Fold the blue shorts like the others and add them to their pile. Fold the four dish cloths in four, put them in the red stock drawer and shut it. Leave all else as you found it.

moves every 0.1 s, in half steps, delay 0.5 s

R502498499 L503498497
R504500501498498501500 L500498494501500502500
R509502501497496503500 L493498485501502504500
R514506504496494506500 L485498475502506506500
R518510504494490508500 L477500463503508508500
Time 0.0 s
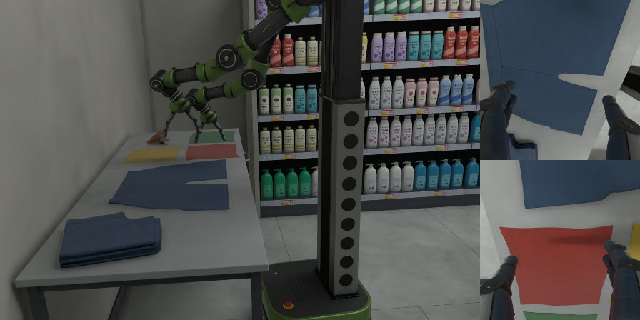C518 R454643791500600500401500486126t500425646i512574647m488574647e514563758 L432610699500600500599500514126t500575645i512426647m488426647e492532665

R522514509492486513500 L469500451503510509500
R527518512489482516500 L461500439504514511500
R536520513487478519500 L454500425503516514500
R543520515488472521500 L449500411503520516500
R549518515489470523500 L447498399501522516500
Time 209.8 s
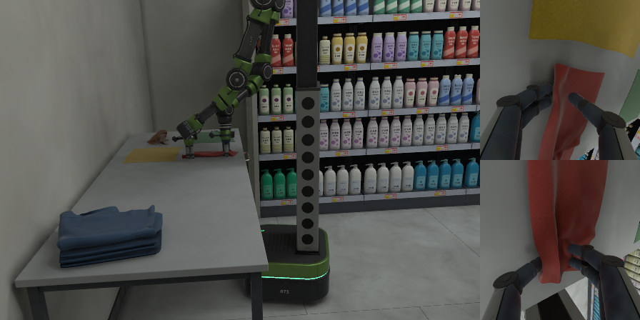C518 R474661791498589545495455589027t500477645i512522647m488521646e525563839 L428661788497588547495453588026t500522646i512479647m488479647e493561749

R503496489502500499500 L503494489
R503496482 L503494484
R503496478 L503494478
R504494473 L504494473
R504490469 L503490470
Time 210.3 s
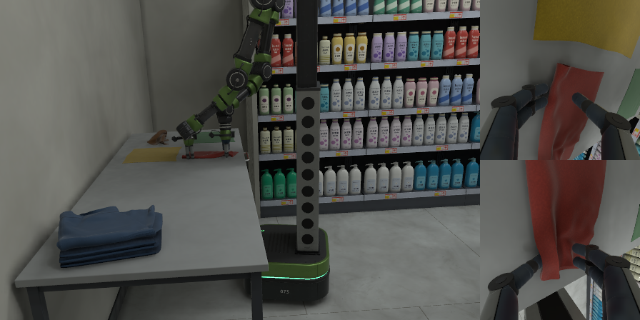C518 R475660789497588547496453588040t500471646i512528647m488528647e525563837 L428660787497587548495452587039t500529646i512472647m488472647e494561748

R504486469 L503486470
R503488478 L503488478
hold
hold
hold
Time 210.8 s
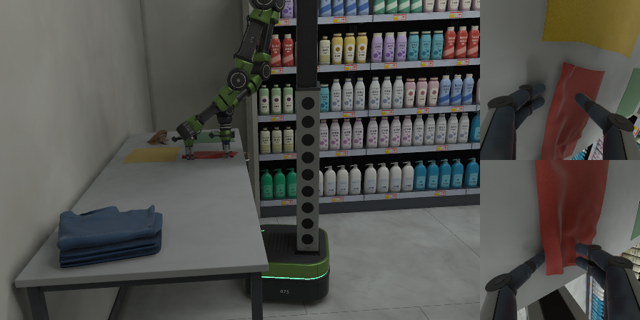C518 R475659785498588548495452588044t500469646i512530647m488530647e523561833 L428659783497587549495451587044t500532646i512470647m488469647e495562746

L503498501
hold
R502496499 L502496499498500501500
R501492497496500499500 L503490497496500499500
R503484495492500501500t500499500i500501500m500501500 L503484497491500499500t500501500i500498500m500499500
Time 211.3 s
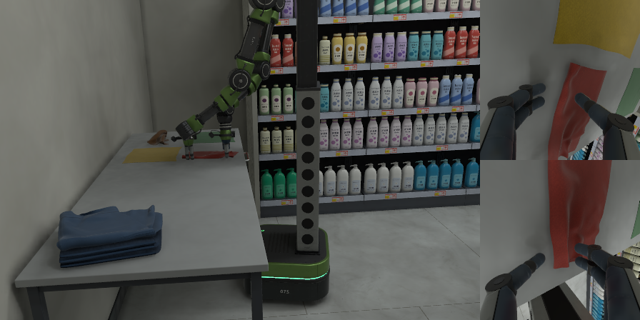C518 R475658781498588548495452588044t500469646i512530647m488530647e522561832 L428658779497587549495451587045t500532646i512470647m488469647e496562745

R503476495485500501500 L504476494487500498500
R503468495481500500500t500498500i500502500m500502500 L503468495481500500500t500502500i500497500m500498500
R503462497477500499500t500498500 L503460497477500499500
R504456499472500499500i500502500m500502500 L500454500472500499500
R503452503472500499500 L499450504470500499500m500499500
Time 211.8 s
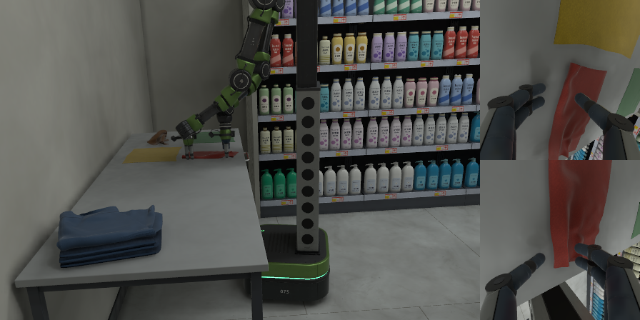C518 R475657781498589546495454588045t500469646i512530647m488531647e523561832 L428657778497588547495453588045t500532646i512470647m488469647e498563746

R503452509470500497500 L499450509470500499500
R504452518470500497500 L497450516470500499500
R506454525470500497500 L493450523470500499500
R509454533472500499500 L492452532470500499500
R510456537472500499500 L491456537472500499500
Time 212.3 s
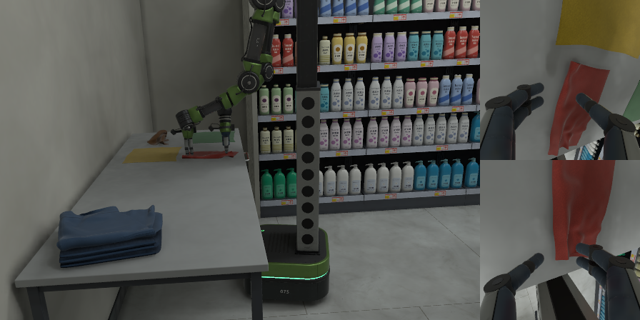C518 R475649780498595531495469595049t500466646i512532647m488533647e529565842 L428649777498595532495468595049t500533646i512467647m488468647e508565748

R511460539477500499500 L492460539477500499500
R510468535481500500500 L492466534481500500500
R508474529485500501500 L492474528485500501500
R507484521489500499500 L496482520489500499500
R504490511
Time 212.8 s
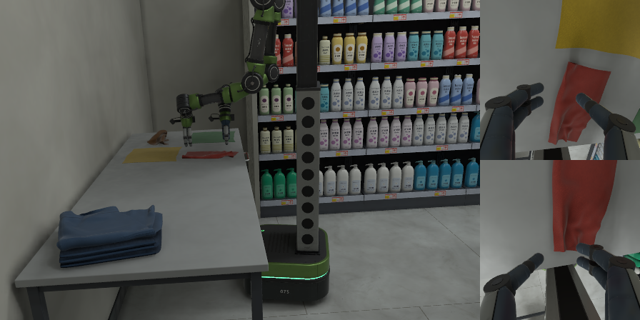C518 R476640784500599511495489599049t500466646i512533647m488533647e537567854 L427640781499599511495489599049t500533646i512467647m488467647e512566751

hold
hold
L500498500
hold
hold
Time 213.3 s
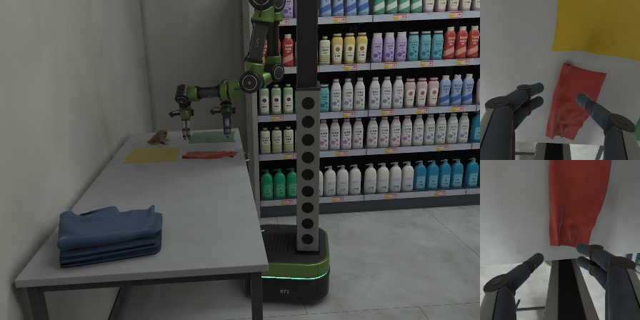C518 R477635789500600500495500600049t500466646i512533647m488533647e544567860 L425635787500600501495499600049t500533646i512467647m488467647e510566753

hold
B502497498
B507488493
B514475486
B520463479
B525455473
B528449470
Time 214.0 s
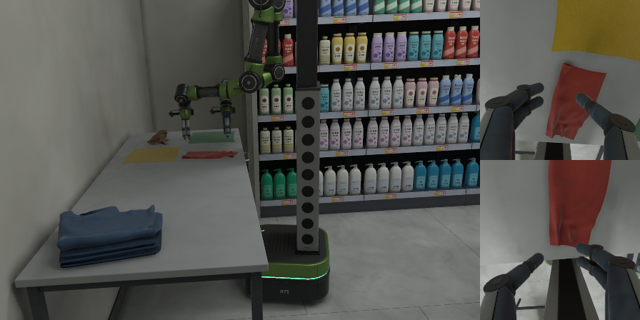C518 R477635790500600500495500600049t500466646i512533647m488533647e544567860 L425635787500600501495499600049t500533646i512467647m488467647e510566753

B529448469
B527451471
B523457474
B518466479
B512478486
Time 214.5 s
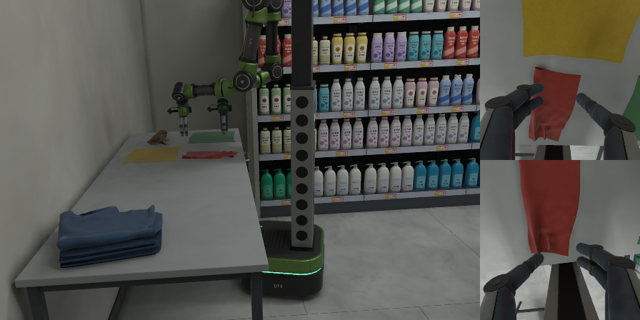C518 R470635814500600500502500600049t500466646i512533647m488533647e542567883 L418635815500600501502499600049t500533646i512467647m488467647e498566779

B506491494
hold
hold
hold
hold
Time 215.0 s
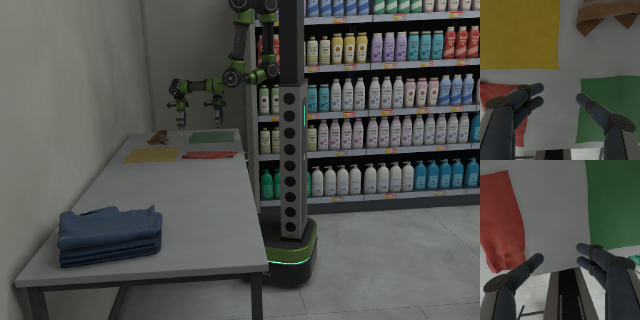C518 R463635848500600499512501599049t500466646i512533647m488533647e541567906 L411635854500600500512500599049t500533646i512467647m488467647e489566806

hold
hold
hold
hold
hold
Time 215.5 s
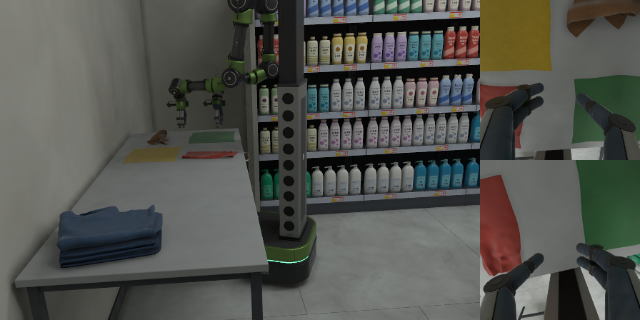C518 R463635848500600500512500599049t500466646i512533647m488533647e540567906 L411635854500600501512499599049t500533646i512467647m488467647e488566807

R504500505 L503500503
R505502515500498500500 L506502513500498500500
R510504530 L509504527
R513506540500496500500 L512504536500496500500
R518508553500496500500 L515506546
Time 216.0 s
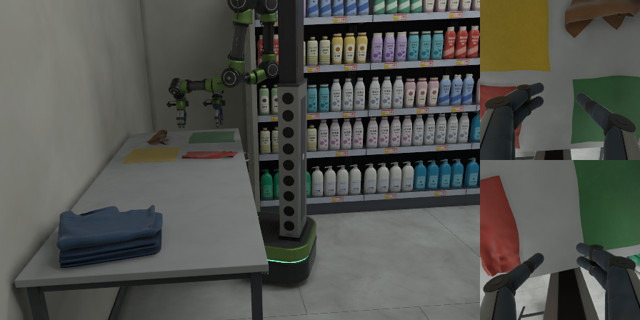C518 R463635849500600499512501599049t500466646i512533647m488533647e540567907 L410635855500600500512500599049t500533646i512467647m488467647e488566807

R518508561500494500500 L520508552500494500500
R523512575500494500500 L523512562500494500500
R525514582500494500500 L525512570500492500500
R526514590502492499500 L525514576500492500500
R527514592503492501500 L526514578501492502500
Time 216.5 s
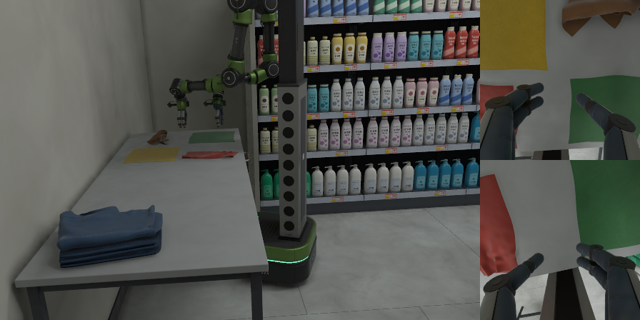C518 R464636854500600499511500599049t500466646i512533647m488533647e544567908 L411636859500600500510500599049t500533646i512467647m488467647e488565808

R527516592503492501500 L526514578501492502500
R528516590500492500500 L526514578
R526514584502492499500 L526514571500494500500
R523512577 L523512564502494499500
R520510565502494499500 L518508555502494499500
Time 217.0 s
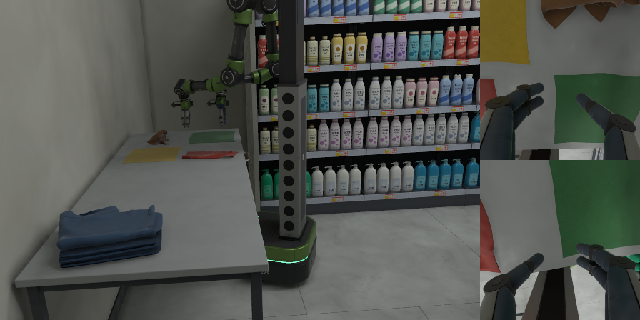C518 R468638870500600499506501600049t500466646i512533647m488533647e552566909 L416638873500600500506500600049t500533646i512467647m488467647e487565812

R516508554 L517508545
R513506540 L511506534500496500500
R510504530502498499500 L508504525
L507502515
hold
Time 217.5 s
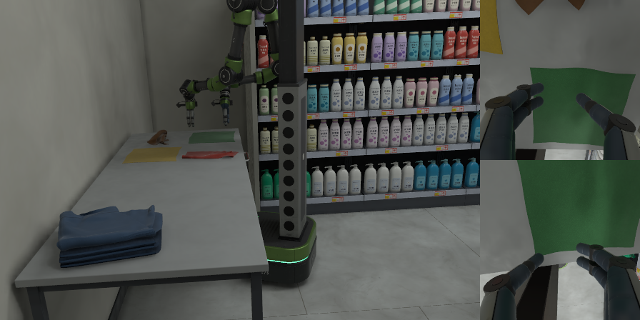C518 R473641888500600500501500600049t500466646i512533647m488533647e557565905 L420642888500600500501500600049t500533646i512467647m488467647e484564817

R503500501
hold
hold
hold
hold
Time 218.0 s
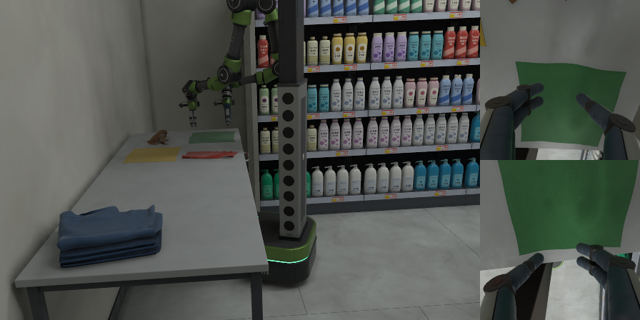C518 R475643895500600500499500600049t500466646i512533647m488533647e558565904 L422643894500600500499500600049t500533646i512467647m488467647e483563820

L501498497
R501498497
hold
L501500497
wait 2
R501504502 L501504502
R501510504 L500508506
R501518508 L500516513
R500524513 L499524515
R501534515501502502500 L496532520500502500500
R501540516 L496540520
